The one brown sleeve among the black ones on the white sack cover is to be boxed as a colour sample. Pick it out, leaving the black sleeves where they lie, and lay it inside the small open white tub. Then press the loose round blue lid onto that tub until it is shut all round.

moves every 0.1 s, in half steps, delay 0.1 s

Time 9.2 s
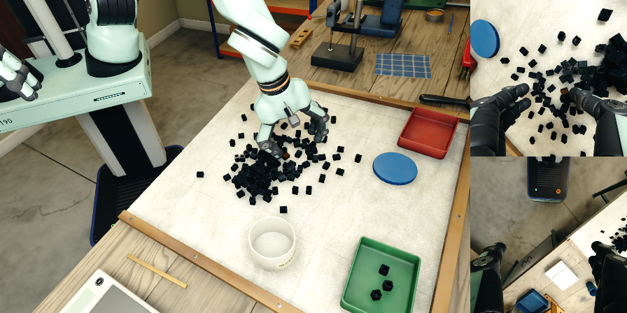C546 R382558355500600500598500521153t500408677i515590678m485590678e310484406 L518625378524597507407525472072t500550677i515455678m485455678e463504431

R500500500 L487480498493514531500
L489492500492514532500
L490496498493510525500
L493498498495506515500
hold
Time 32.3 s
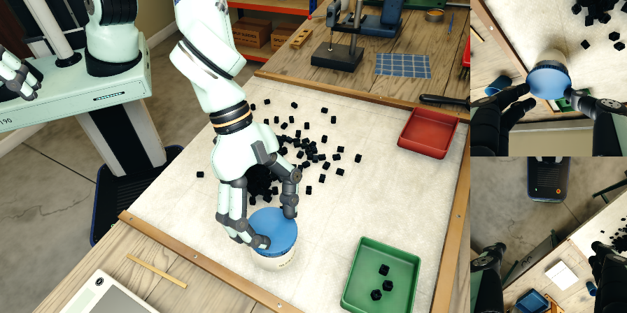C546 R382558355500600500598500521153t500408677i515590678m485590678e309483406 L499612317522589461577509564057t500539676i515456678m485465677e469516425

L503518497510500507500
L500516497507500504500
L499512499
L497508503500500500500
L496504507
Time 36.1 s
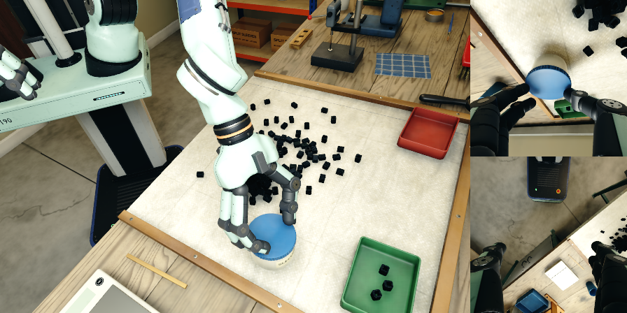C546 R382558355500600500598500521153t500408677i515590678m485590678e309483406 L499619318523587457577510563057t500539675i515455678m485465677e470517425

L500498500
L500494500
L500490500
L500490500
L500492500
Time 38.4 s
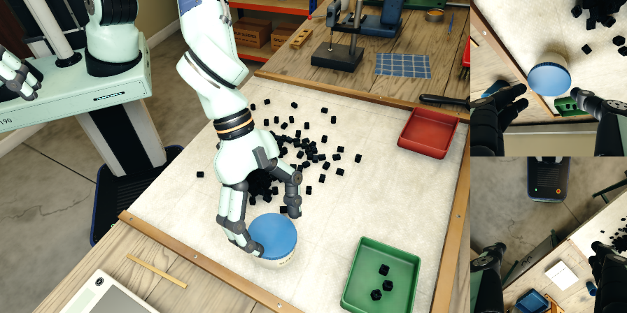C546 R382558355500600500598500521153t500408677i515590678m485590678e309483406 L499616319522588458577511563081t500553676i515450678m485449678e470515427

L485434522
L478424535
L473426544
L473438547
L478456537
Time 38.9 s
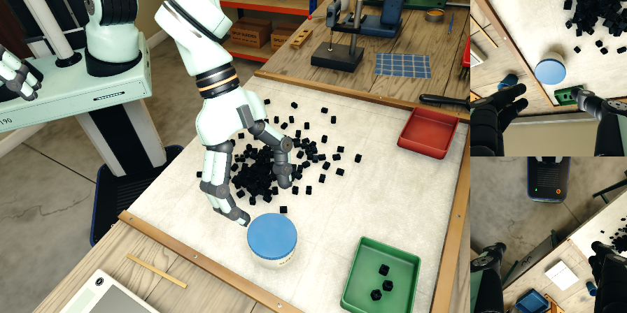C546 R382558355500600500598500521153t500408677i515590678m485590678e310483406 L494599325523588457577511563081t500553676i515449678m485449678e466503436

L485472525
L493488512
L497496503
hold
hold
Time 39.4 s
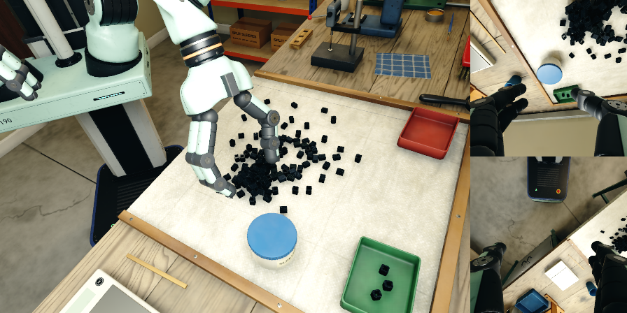C546 R382558355500600500598500521153t500408677i515590678m485590678e309483406 L491592332522588457577511563082t500553676i515449678m485449678e463497442

hold
hold
hold
hold
hold
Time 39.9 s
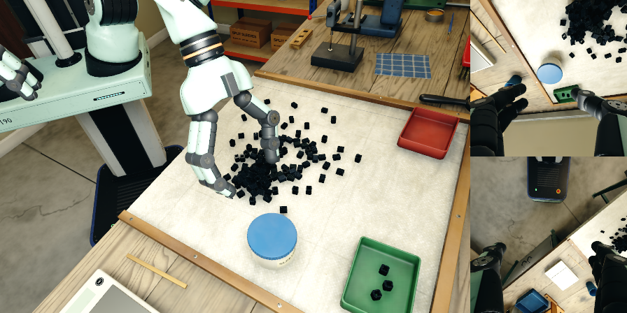C546 R382558355500600500598500521153t500408677i515590678m485590678e309483406 L491592331522588458577511563082t500553676i515449678m485449678e463497442

hold
hold
hold
hold
hold
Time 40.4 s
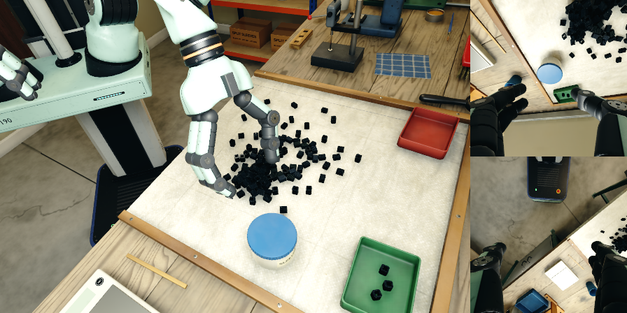C546 R382558355500600500598500521153t500408677i515590678m485590678e309483406 L491592331522588458577511563082t500553676i515449678m485449678e463497442

done
